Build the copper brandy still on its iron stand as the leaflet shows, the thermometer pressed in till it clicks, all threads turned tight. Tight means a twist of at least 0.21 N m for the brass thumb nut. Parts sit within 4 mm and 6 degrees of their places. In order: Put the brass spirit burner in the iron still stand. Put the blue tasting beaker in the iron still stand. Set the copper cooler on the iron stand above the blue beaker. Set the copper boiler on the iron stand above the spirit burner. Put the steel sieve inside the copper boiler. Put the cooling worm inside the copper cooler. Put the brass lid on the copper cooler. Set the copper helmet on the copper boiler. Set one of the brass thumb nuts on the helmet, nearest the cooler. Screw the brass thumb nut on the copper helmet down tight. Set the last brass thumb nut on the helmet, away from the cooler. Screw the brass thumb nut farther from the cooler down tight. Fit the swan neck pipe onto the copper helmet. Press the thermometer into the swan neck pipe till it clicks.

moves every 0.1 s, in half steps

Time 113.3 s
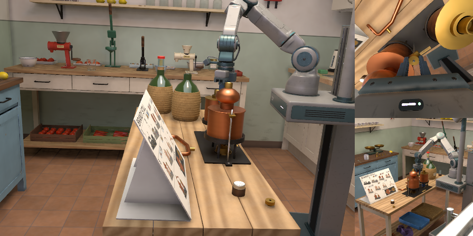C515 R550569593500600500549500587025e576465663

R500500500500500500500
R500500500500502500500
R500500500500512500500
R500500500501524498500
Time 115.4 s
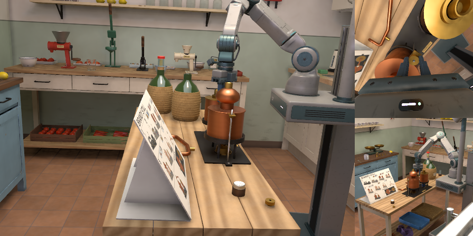C515 R550569593500600500572500570025e578462660

R499502502500518500500
R499502502500514500500
hold
hold
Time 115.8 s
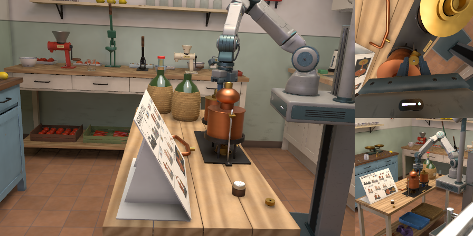C515 R550569593500600500577500564025e578461659

R499502502500504500511
hold
R500500500
hold
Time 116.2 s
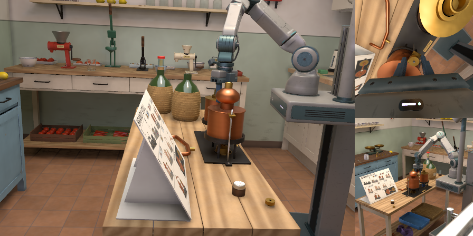C515 R549569593500600500578500563036e578461659

hold
hold
R501472498
R503442497502498501500e525476510
R512416492503496503500e538464508
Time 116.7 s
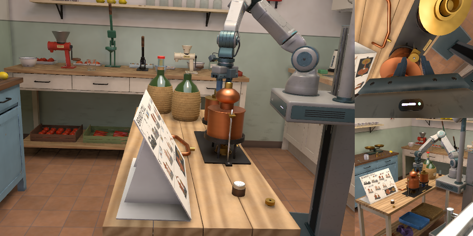C515 R550563592500600501577500563036e581458660

R524404484503490503500e548456498
R538410469505484504500e547456484
R551428457508476506500e537462471
R562452440511468509500e528468453
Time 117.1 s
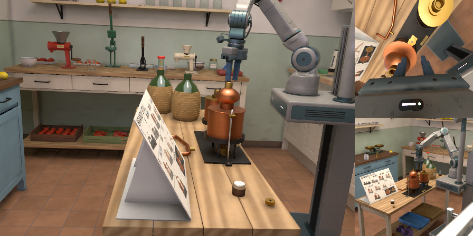C515 R557545586496600504569500572036e591449657

R571470426511462512500e518474437
R574492413510458516500e505484421
R571512405510454519516e493496408
R564528397510452519500e484510396
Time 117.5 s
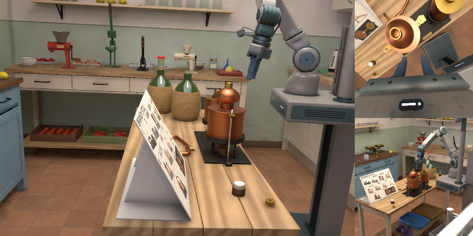C515 R573542568482598509544500590036e592446641

R557538394508454519500e480520390
R545548392505454519500e478530386
R536554390502452520500e479542384
R525560388501454521500e481552388
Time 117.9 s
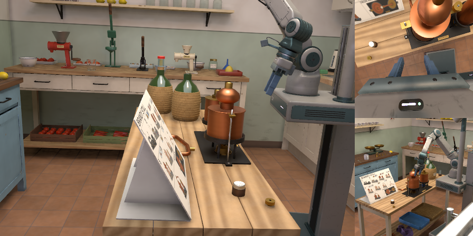C515 R583552544465594505510499600052e588452616

R518564388499454520500
R509568388498456519500
R501572389495456519500
R491574389493458518500e492574418
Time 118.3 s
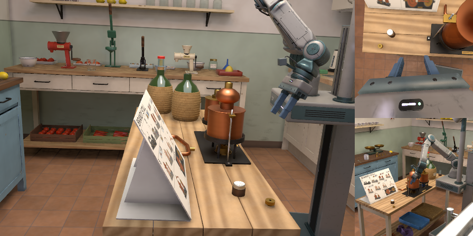C515 R585567520452587490477498597052e586465593

R484574391493460518500e490578427
R478574391492460516500e491580436
R474576393490460515500
R469578396489462514500
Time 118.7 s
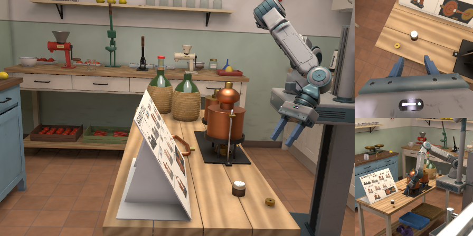C515 R582583496448580471449498586052e585483578

R465578401489464514500
R461580406488468511500
R462578414490470510500
R468568438491478508500
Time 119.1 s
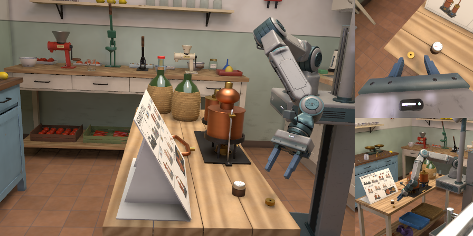C515 R575600475451573453430498571052e585502569

R478550464493486505500
R487526484
R491508498
hold
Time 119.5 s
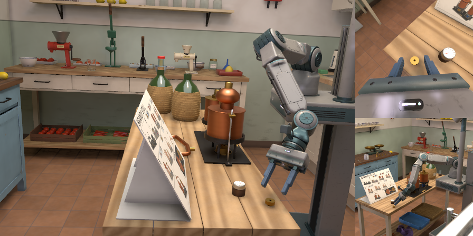C515 R572607470452571448425498566052e585509567

hold
hold
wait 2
R497498500
hold
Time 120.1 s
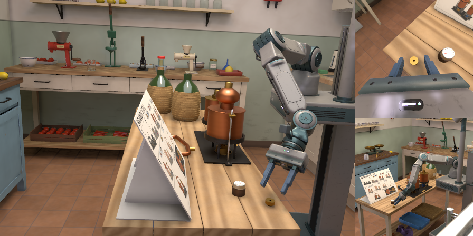C515 R572606470452571448425499566052e585509567

hold
R500500500
hold
R500510497
R496528492
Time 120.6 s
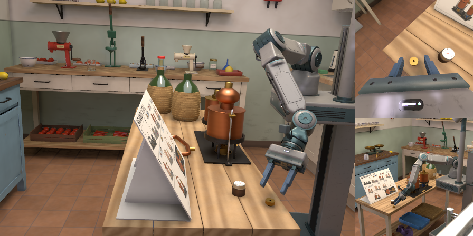C515 R571607470452571448425499567052e585510567

R493540489
R492542488
R494528492
hold
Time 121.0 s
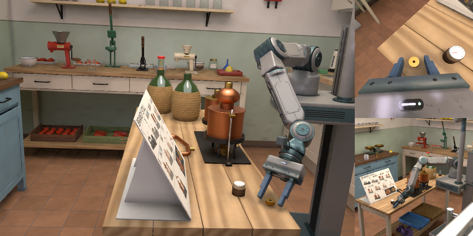C515 R570615468452571448425498566052e586517565

R500502500
R502500501498500499460
R500500500500500500460
R500498500500500500460
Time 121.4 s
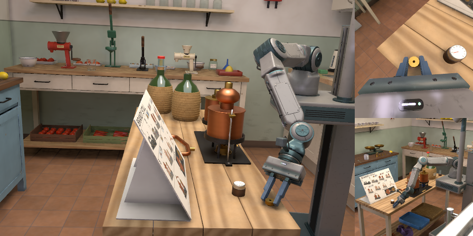C515 R570615468452571448425499566027e586518565

hold
hold
hold
R498478506500502500500
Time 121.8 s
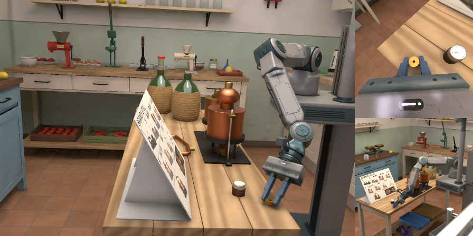C515 R570615468452571448425499567026e586517565

R494454516500508500500
R488432539500522500500
R481422564500536500500
R474418582500546500500
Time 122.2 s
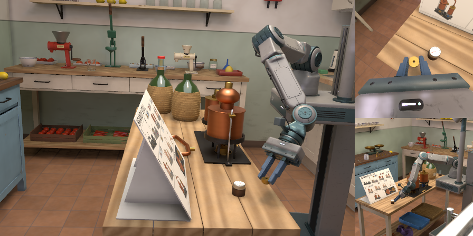C515 R567600478443570457440500580026e584506568

R470420592502552501500
R470422599502558501500
R470424602503560500500
R470426605503560500500
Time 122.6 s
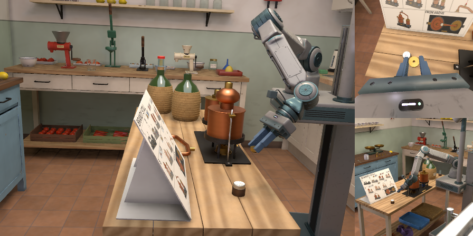C515 R561583499431570484477499597026e583491575

R470430608502560501500
R475432609502562501500
R474434610500564500500
R475436612500564500500e490462544
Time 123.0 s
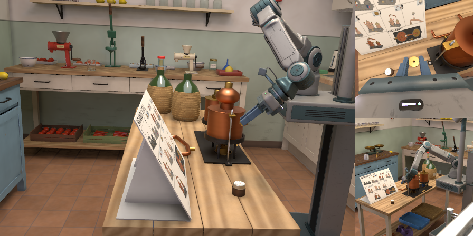C515 R555569523431570516523500597026e582480583

R477442613503564500500
R477454606503562500500
R482468591500554500500
R488488568500540500500
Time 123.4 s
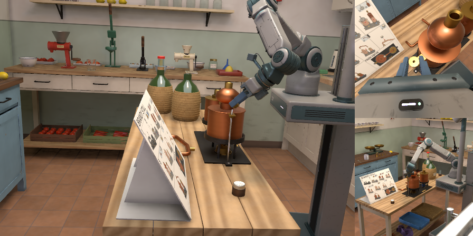C515 R551560544443570543560500580026e580473592

R491504545502526501500
R496508520
R499504504500504500500
R502500501
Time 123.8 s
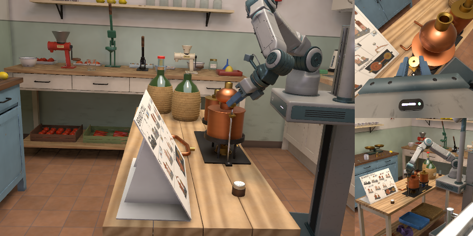C515 R550562548447570548567500575026e579473593

hold
hold
R500502500
R500504500
R503508500
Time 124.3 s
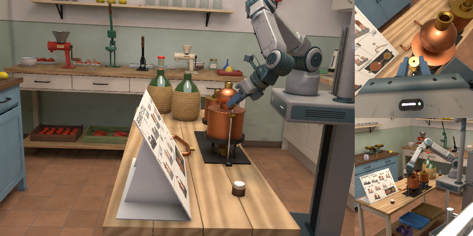C515 R550562548447570548567500575026e579474593

R503510500
R500510500
R500508500
R500506500
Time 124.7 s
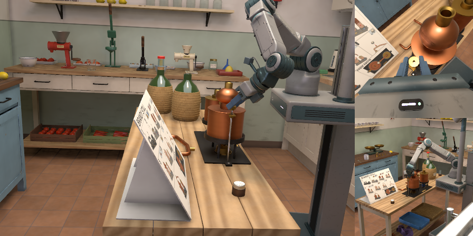C515 R551564547447570548567500575026e579475593

hold
hold
hold
R499504502500500497500
R499508502
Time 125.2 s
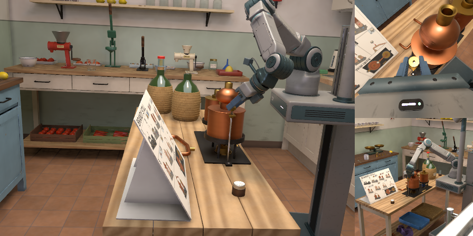C515 R550565548448571548567499575026e578475593

R500510500
R502508501
R502506501
R500502500500500500510
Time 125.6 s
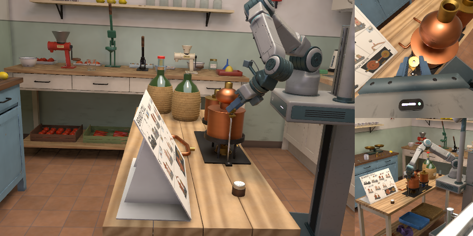C515 R551567548448571548567499575026e578476592

R500500500
hold
hold
R499500502498500499500
R500502500490500490500e486498527
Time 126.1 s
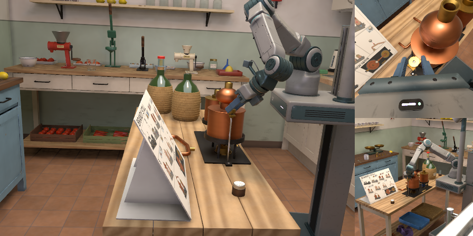C515 R550567548448571547567499575036e578476592

R500504500479500478500
R502508501467500465500
R504506498457500454500
R503504497454500449500
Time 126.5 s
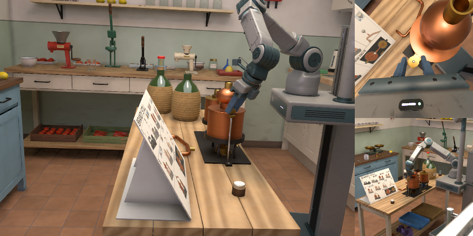C515 R551569547468590529566499575036e571474608

R503502497454500449500
R503502497462500458500e459532593
R503500497473500470500
R503500497486500483500
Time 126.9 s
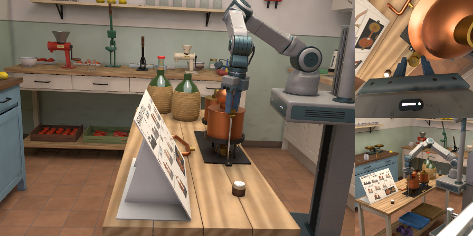C515 R551569547497600503566500575036e563479627

hold
R501500498
hold
hold
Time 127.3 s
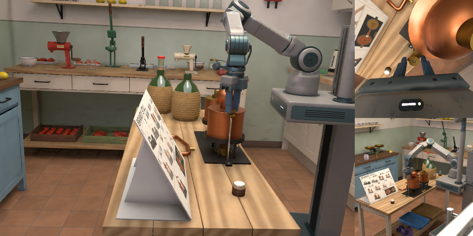C515 R552569546500600501566500575036e563480628

hold
R502500501
hold
R502500501
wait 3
R500500500499500502485
R498500499499506502500
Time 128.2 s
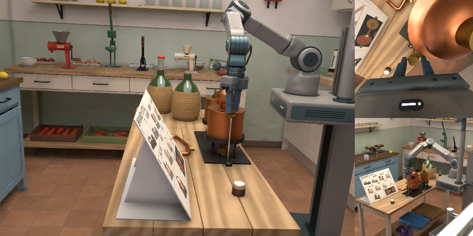C515 R552569547499600500566500575028e563480628

R499500502500538500500
R499500502500574500500
R499500502500590500500e515476489
R499500502500588500500
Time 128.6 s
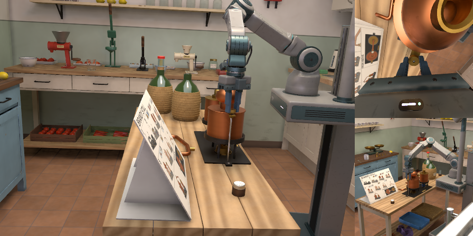C515 R552569546499600500592501539027e565476626

R499500502500554500500
R500500500500520500500
hold
hold
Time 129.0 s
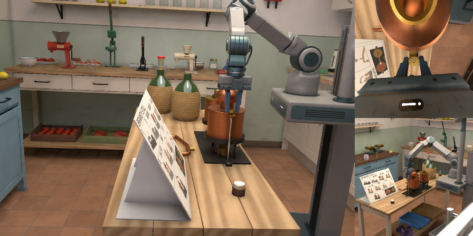C515 R552569546499600500599501515027e567474625

R499500502500498500510
R499500502500490500509
R499500502500452500500
R500500500500410500500e481530513
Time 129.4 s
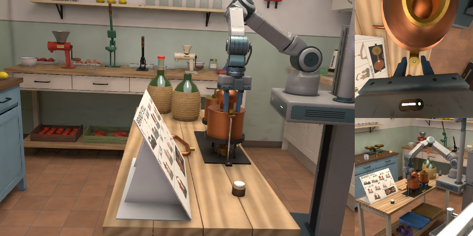C515 R552569547499600500595501530036e566475626

R500500500500392500500
R500500500500388500500
R503500500500386500500e481534513
R502500501500386500500
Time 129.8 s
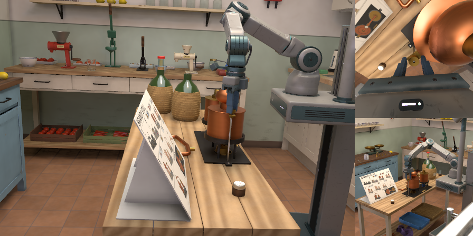C515 R552569546500600500542500591036e561482629

R499500502500386500500e483534512
R500500500500388500500
R500500500500388500500e487530510
R500500500499386502500
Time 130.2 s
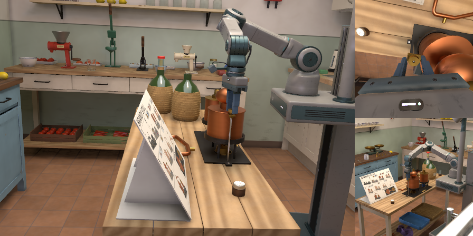C515 R552569547500600501460499592036e558489631

R500500500500386500500e488530508
R500500500500386500500
R500500500500388500500e491528505
R502500501500388500500
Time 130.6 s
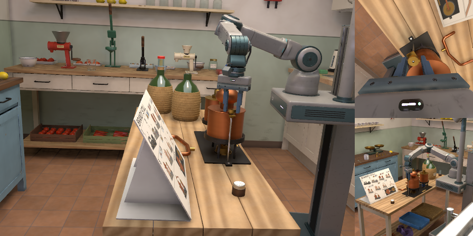C515 R552569547500600501405499530036e556495633

R500500500500386500500e493524502
R500500500500386500500
R500500500500386500500e493526505
R500498500500386500500
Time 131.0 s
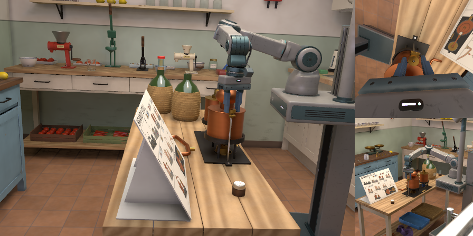C515 R552569546499600501415500448036e555500634

R500500500500388500500e494522501
R500500500500388500500
R502500501500386500500e495524503
R500500500500386500500
